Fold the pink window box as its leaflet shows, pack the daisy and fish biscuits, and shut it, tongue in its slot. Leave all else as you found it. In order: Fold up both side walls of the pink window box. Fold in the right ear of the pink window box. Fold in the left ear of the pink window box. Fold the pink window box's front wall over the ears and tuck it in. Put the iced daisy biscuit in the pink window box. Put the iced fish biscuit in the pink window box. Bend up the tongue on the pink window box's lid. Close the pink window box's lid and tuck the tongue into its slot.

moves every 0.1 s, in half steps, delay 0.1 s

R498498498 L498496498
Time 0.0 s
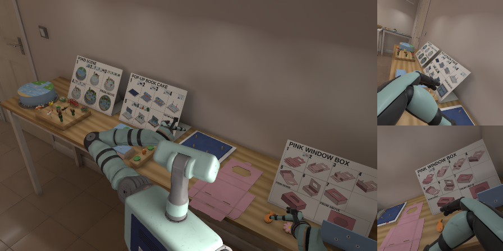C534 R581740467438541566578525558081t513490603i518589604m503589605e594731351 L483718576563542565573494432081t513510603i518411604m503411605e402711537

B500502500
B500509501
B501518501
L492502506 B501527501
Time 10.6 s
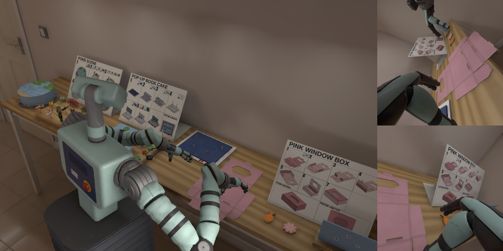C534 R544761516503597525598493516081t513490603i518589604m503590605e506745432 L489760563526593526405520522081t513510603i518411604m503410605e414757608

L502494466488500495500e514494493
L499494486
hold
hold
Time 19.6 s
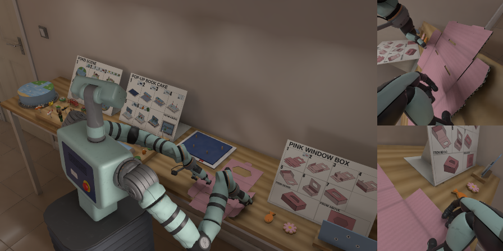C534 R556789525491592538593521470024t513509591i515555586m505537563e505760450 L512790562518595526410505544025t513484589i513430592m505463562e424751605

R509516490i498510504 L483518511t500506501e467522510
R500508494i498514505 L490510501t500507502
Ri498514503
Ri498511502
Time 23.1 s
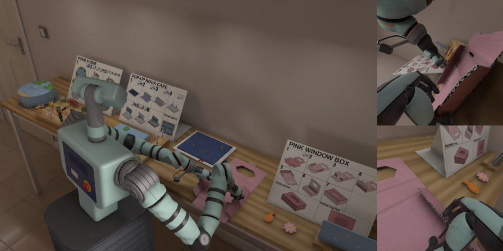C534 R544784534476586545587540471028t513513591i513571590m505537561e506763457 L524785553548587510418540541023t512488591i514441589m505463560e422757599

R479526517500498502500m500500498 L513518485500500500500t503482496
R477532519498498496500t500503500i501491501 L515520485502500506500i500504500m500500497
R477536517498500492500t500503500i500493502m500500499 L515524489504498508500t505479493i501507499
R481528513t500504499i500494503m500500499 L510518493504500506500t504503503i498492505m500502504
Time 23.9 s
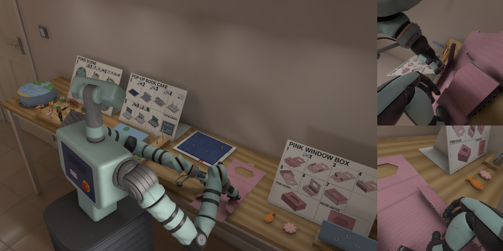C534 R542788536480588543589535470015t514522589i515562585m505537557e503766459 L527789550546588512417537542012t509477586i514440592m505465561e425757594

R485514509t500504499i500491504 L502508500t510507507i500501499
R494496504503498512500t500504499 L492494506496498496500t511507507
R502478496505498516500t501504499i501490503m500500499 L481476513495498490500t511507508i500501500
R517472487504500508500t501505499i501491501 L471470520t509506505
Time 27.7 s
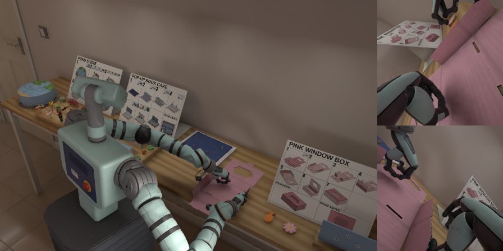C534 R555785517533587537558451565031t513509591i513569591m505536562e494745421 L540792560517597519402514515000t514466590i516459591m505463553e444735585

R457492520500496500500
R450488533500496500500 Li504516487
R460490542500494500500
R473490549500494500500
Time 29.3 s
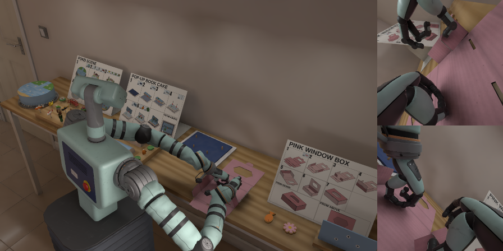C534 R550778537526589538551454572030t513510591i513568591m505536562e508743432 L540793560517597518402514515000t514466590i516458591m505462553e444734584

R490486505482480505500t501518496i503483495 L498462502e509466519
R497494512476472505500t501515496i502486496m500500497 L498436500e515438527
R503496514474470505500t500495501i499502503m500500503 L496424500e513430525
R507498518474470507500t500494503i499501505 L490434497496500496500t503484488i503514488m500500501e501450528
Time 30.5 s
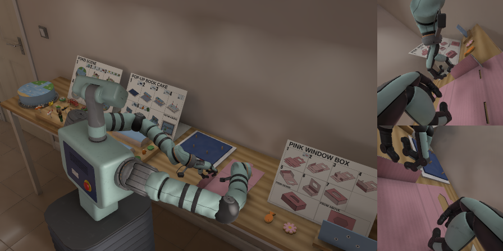C534 R554779546507600505513495599003t514526590i515547592m505536563e528719453 L521775553540592505408540503006t514474591i515447592m506464562e433734607

Rt500504500 L461498484494498492500t498514501i498485500
Rt500504500 L490500497
Rt500504500 Lt499507500
Rt500505500
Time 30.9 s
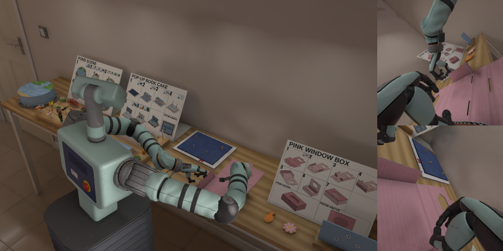C534 R554779546507600505513494599000t514531591i516543591m505536563e528719453 L511774548547588501412547499028t513488591i513432592m506464562e427741609

Rt500505500
Rt500502499i500499499 L496496500
R494496498t501506496i501493496m500500498
Rt502512491i502487491m500500497
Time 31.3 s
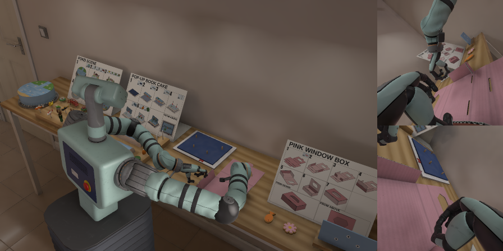C534 R554779546507600505513494599000t514534591i516543591m505536563e528719453 L511774548547588501412547499031t513491591i513431592m505464562e427741609

Rt504518487i504483486
Rm500500497
Rm500500497
R496500502 L496500500
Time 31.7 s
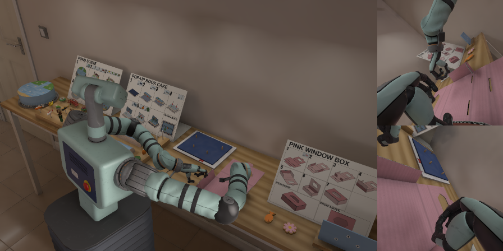C534 R554779546507600505513494599000t514535590i516542591m505537559e528719453 L511774548547588501412547499031t513491591i513431592m506464562e427741609

R496522502m500500497 L492522498500496498500
R498546502 L488542495500492496500
R498552500m500500497 L488542495500490496500
R498546500498500498500 L490532495500490496500e491528481
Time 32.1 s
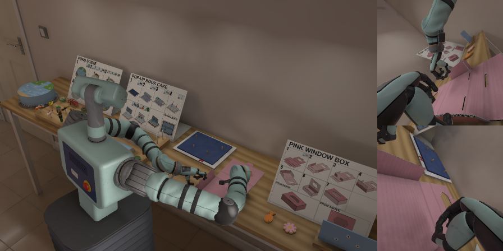C534 R554786546507600505513494599000t514535590i516542591m505537556e527724454 L510781548548588503412548495031t513491591i513431592m505464562e425748606

R498536500m500501498 L492522498500492496500
R496528500 L496510496500492496500
R496514500500500500500m500501499 L511498485500490498500
L529488478500488500500
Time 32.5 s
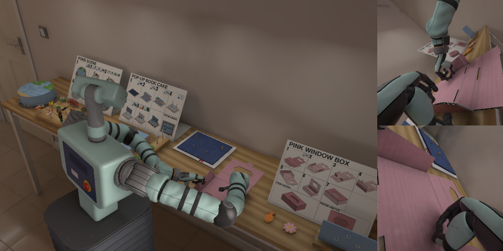C534 R554794546508600504513495599000t514535590i516542591m505537554e527728455 L509785547550587505414550490031t513491591i513431592m505464562e424752604

L541486480500484500500
L547486488500482500500e535494450
L546486502500480500500e538480462
L545488518500478498500t500499500e538470472
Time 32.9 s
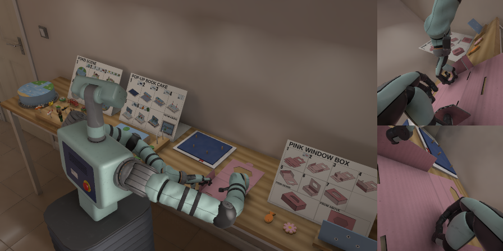C534 R554794546508600504513495599000t514535590i516542591m505538553e527728456 L519783543548587512416550479031t512491591i513431592m506464562e432751591

L538492530500480498500e531468482
L530494538500478500500e525468489
L516496547500472500500e521474489
L503498552500464500500e515482489
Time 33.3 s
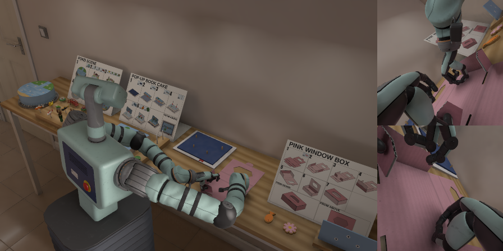C534 R554794546508600504513495599000t514535590i516542591m505538553e527728456 L527782551546587520421550464031t513491591i513431592m505464562e438745588

L491502554500460500500e513486487
L483504547502462500500e511492487
L488500529502476500500e507496490
Le502498494
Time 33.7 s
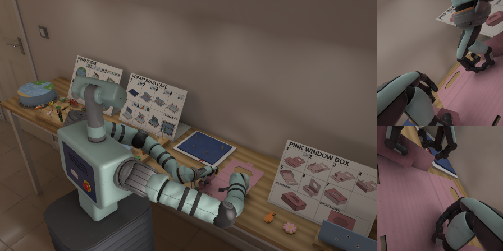C534 R554794546508600504513495599000t514535590i516542591m505538553e527728456 L525783562538587532433550444031t513491591i513431592m506464562e440743586

Lt500500499
L498496496500502500500
L505488478498516500500e516470507
L514478461498530504500e523448513
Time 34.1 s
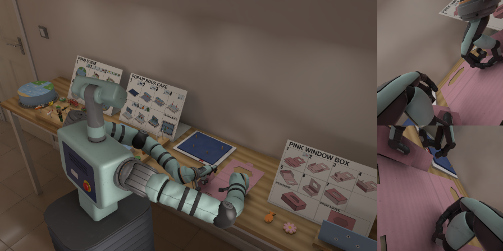C534 R554794546508600504513495599000t514535590i516542591m505538553e527728456 L525783561538587531433550445030t513490591i513431592m506464562e441740587

L512464461493538512500e516442529
L506454468491544518500t500502501i500498501e510440543
L501466484497546522500e504440542
L500484496505546526500t500502502i500498502e504442532
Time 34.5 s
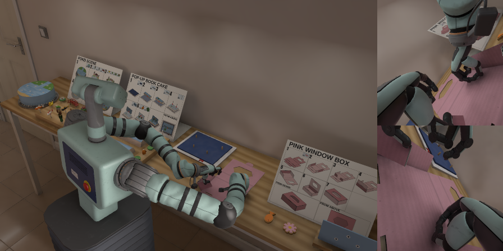C534 R554794546508600504513495599000t514535590i516542591m505538553e527728456 L528776553537591517415541466031t513491591i513430592m506464562e443728594

L500492504509544528500t501502502
L500496506511544529500t500503503i500498503
L499496510511544529500
L497494516509544528500t499502502i500498502
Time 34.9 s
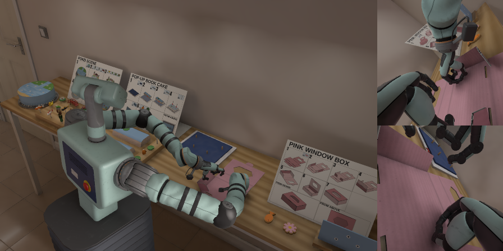C534 R554794546508600504513495599000t514535590i516542591m505538553e527728455 L528775553524596514403525494035t514493593i513428594m506464562e444719598

L497494524509544528500t499502502i500498502
L496496530509542528500t500502503i500497503
L496494540511542529500i500498503
L496494544509540526500t500502502
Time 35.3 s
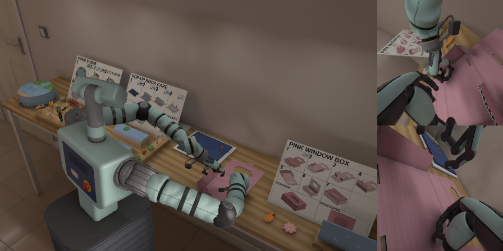C534 R554794546508600504513495599000t514535590i516542591m505538553e527728455 L527775560505598517405500531040t513497597i513424598m506464562e444710600

L497496528505526516500
hold
hold
hold
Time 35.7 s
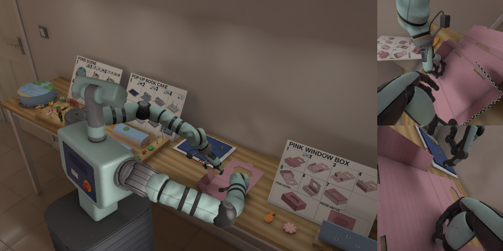C534 R554794546508600504513495599000t514535590i516542591m505538553e527728455 L527775565499598520412489546042t512498598i513424599m506464562e444711600

hold
hold
L498498500
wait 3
Lt500501502i501498502m500500504
Lt501505504i502494504m499499517
Lt503509505i504490505m498481535
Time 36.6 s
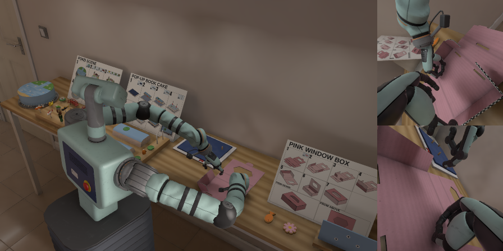C534 R554794546508600504513495599000t514535590i516542591m505538553e527728455 L527775564499598520412489545045t513500600i513421601m505464568e444711600

Lt501510503i504493503m498453537
Lt501506501m499454524
Lt499503500i502498500m500466508
Lt499502500m500484500
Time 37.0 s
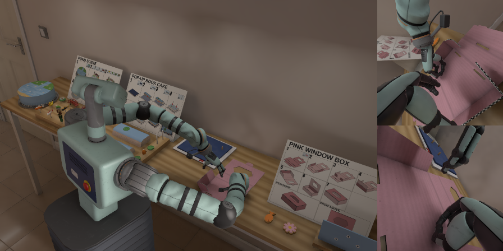C534 R554794546508600504513495599000t514535590i516542591m505538553e527728455 L527775564499598520412489545081t514509603i517413604m503418606e444711600

hold
hold
hold
L490518507498500496500m500499500
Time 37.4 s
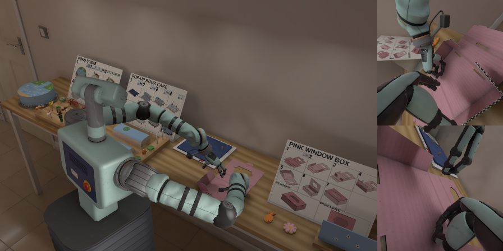C534 R554794546508600504513495599000t514535590i516542591m505538553e527728455 L527775564499598520412489545081t513511603i518411604m503411605e444711600

L481540513496500492500
L483546509494500492500
L492544504494500492500
L496538500496500492500
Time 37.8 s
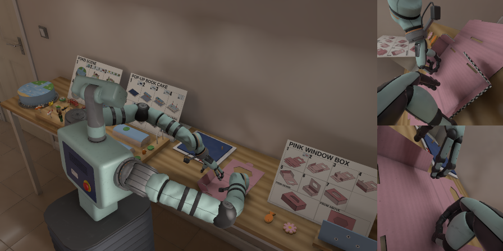C534 R554794546508600504513495599000t514535590i516542591m505538553e527728455 L525784566504598517411495546081t513511603i518411604m503410605e442715603

L498526500496500494500
L506512494500500500500
L517500485506500508500e524496457
L521494483507500510500e529492447
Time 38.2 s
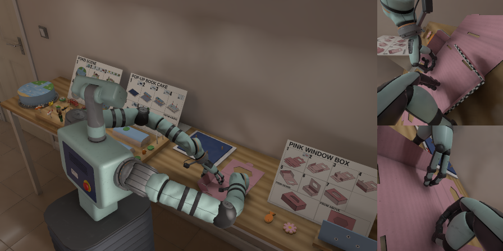C534 R554794546508600504513495599000t514535590i516542591m505538553e527728455 L527789565504598517411495546081t513511603i518411604m503410605e443720599

L519494483505500510500
L509498488
L500502496
L498508502t500498501
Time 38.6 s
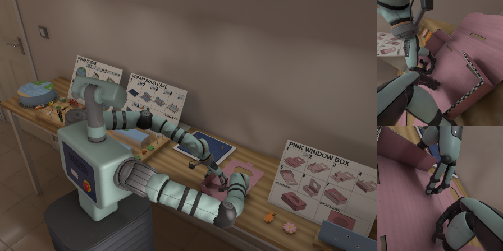C534 R554794546508600504513495599000t514535590i516542591m505538553e527728455 L530789563499598520412490546081t513512603i518411604m503410605e446720593

L498512502
L496510500
R498502500
Li500499500
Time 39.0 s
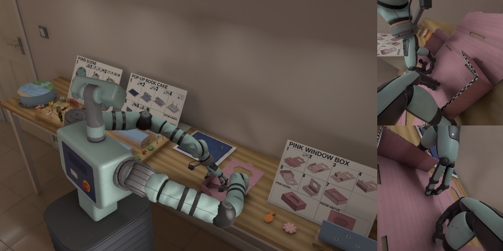C534 R554794546508600504513495599000t514535590i516542591m505538553e527728456 L530790562501598519411492546081t513510603i518411604m503411605e446721593

hold
Lm501499501
R498500502e490532497
Re476564495 Lm502499501
Re468576496
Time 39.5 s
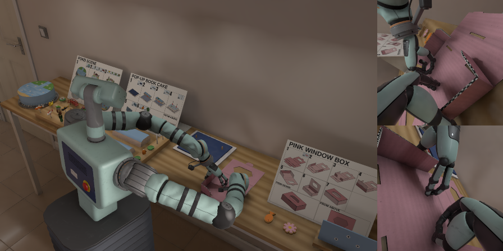C534 R553794546508600504512495599000t514535590i516542591m505538553e524735455 L530790562501598519411492546081t513510604i518412604m503411605e446721593

Re464580504 Lt500501500
Re457584512 Li500498499
Re453586522
Re448584533 Lm502498501
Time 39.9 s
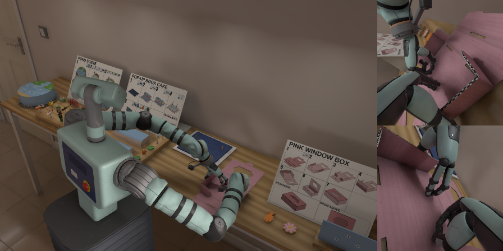C534 R553794546507600504512495599000t514535590i516542591m505538553e516752457 L530790563501598519411492546081t513511603i518412605m503411605e446721593

R500500500e446580545
Re443572555 Li500497499
Re440566565 Lm502498501
R500500500e442556575 Li501497499
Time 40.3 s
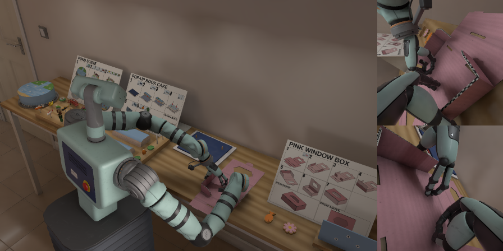C534 R554794546507600505512494599000t514535590i516542591m505538553e503768468 L530790563501598519411492545081t513511603i518411604m503411605e446721593

R500502498e457536558
Re481514527 Li501500500
Li500501500
hold
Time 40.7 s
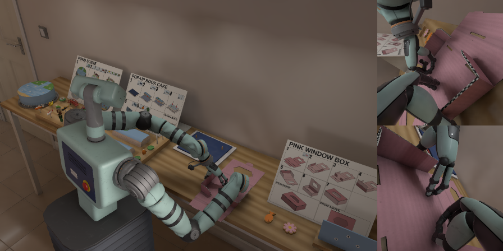C534 R554794546507600504513495599000t514535590i516542591m505538553e498773476 L530790563502598519411493545081t513511603i519410604m504410605e446721593

Li499501500
L498506500m501498501
L496498500
L496492502t500499500
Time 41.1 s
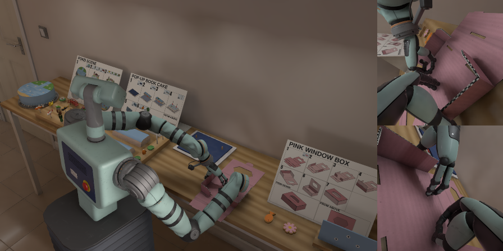C534 R554794546508600504513495599000t514535590i516542591m505538553e498773476 L529789563501598519411492545081t513511603i518411604m504410606e446721593

L496492502
L494494502m500500499
L494498502m499501499
L496504502t500501500m499501499
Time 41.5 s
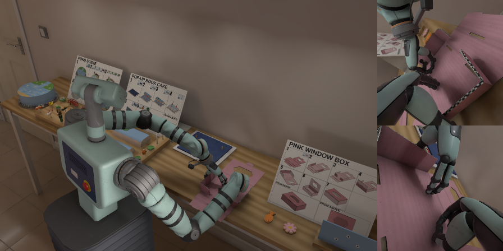C534 R554794546508600504512495599000t514535590i516542591m505538553e498773476 L529789563500598520412491546081t513510603i518411604m504409606e445720594

L498508500
R500494498 L498510500m500501500
R500466498
R500434500 Lt500498501
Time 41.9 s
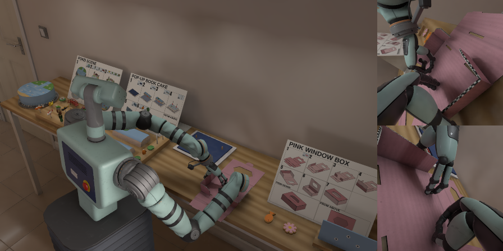C534 R554791546508600504513495599000t514535590i516542591m505538553e499772475 L529790563501598519411492546081t512512603i517411604m503410605e445721594

R500416502
R496414498504500500500t504517488i504484487e530478500
R479436481518506499500t503512492i502490492m500500502e491506480 Lt501498501
R456460460532512500500t502504498i501498498m500500504e448534453 Li501499500m500500501
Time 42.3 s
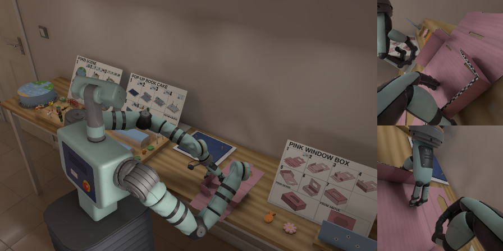C534 R552774544509599510514489598000t514535590i516542591m505538553e503769473 L529790563501598519411492546081t513511603i517411604m503411605e445721594

R427472436538512500500t501492501i499510501m500499505e409550433
R408480419538512498500t500497501i499505501m500500505e378552427
R406486415538512498500t500493501i498508501m500500505e357544436
R412494419536510500500t500497500i499503500m500500504e348532450 Li500501500m501499502
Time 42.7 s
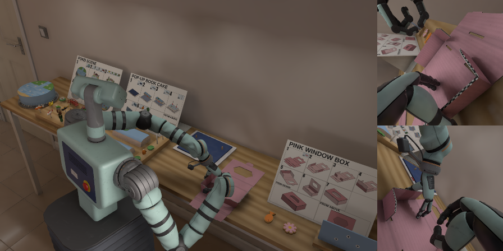C534 R537770531512593534522464591000t514531591i516548592m505537559e486778461 L529790563501598519411492546081t513510604i518411604m503411605e445721594

R428506430532502500500t500492501i499508500 L496508502502500504500
R441514439526492497500t500498500i499502500e393494448 Lt500501500i500502500
R447526443524488495500t500494500i499506500e407478435 Li500501500m501499501
R451536443524488495500t500498499i500502500e411468433 Li500499500
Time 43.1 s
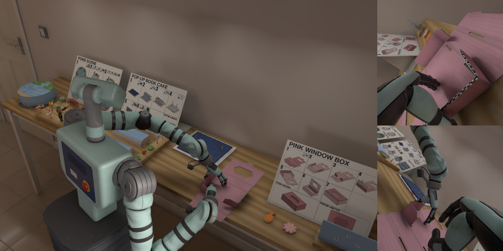C534 R521771517514583554520444580007t514525591i515554592m505537562e457781451 L529789563501598519411492546081t513510603i518412604m503410606e445721594

R455546446524488495500t499492500i499508500e423464438
R459556448526488495500t500497500i500503500e439462445
R462566452526488497500t499493500i499507500e456466458
R470564458522490497500t499490500i499510499e471482482
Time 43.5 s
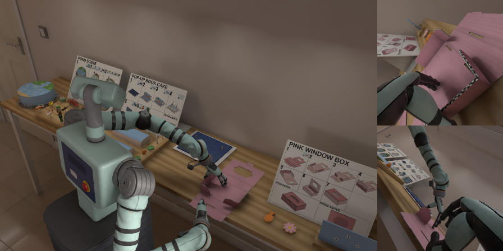C534 R510784505511568572510427568017t514519591i514560592m505537562e437772435 L529789563502598519411493546081t513511603i518411604m503411606e445721594

R483538477t499488502i499512502
R494510494 Lm502499500
R500498500500498500500t500495502
Lm502498500
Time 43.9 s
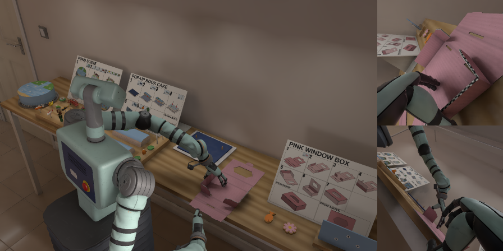C534 R508789501510564576508423564034t513508593i513572594m505537562e435771435 L529790563502598519411492546081t513511603i518411604m503410605e445721594

R500498502 Lt499500500
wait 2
R502500502
R504502502 Lt500499500
R504500502
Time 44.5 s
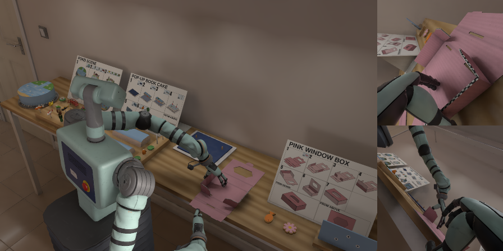C534 R508789502509564576508423564035t513507593i513572594m505537562e436771436 L529790563501598519411492546081t512511603i518411604m503410605e445721594

hold
hold
hold
hold
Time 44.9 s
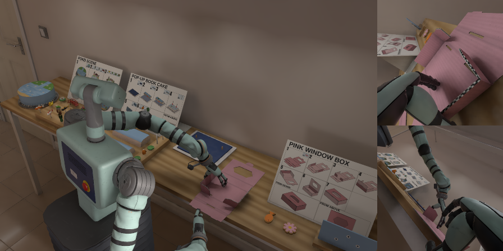C534 R508789502509564576507423564035t513507593i513572594m505537562e436772436 L529790563501598519411492546081t512510603i518411604m503410605e445721594

Rt500499503i500502504m500499504
Rt501495508i501508509m499501518
Rt501489510i503513510m498518536
Rt501485507i504513506m498547537 Li499501500
Ri504506502m499546524 Li499502500
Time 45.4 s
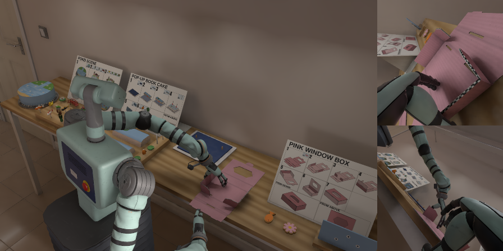C534 R508789502509564576507423564053t514499603i515584604m504544590e436772436 L529790563501598519411492546081t512510603i518411604m503410605e445721594

Rt499495500i502503500m500532507 Li499503500m502498501
Rt499498499i501501500m500516500 Li500503500
Li500504501
Li500506502
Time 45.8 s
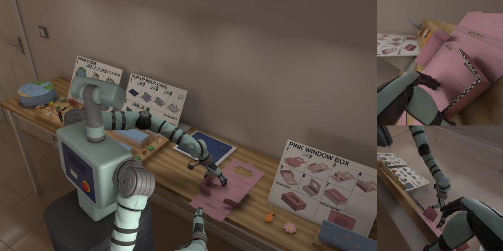C534 R508789502509564576507423564081t513491603i517589604m503587605e436772436 L529790563502598519411492546081t512510603i517414604m503410605e445721594

Rm500502500 Li500507503
Li500508502
Li501507501
hold
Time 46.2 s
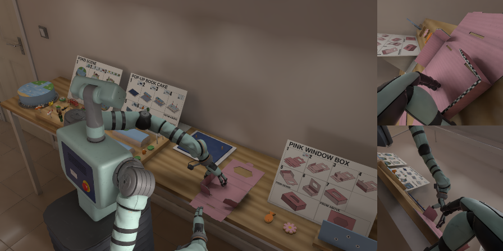C534 R508789502509564576508423564081t513490603i518589604m503590605e436772436 L529789563502598519411493546081t512510603i517415605m503411606e445721594

hold
Li501508502
hold
Li501509502m502496500
Lt501500500m502496499
Li501510502
hold
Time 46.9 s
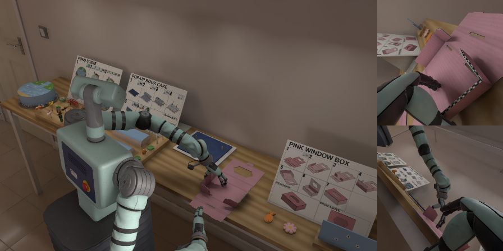C534 R508789502509564576508423564081t513490603i518589604m503590605e436772436 L529789563502598519411493546081t513511603i517417606m505409605e445721594

Lm500499500
Lt500500499m498502500
Lt500499499
hold
Lt499499501
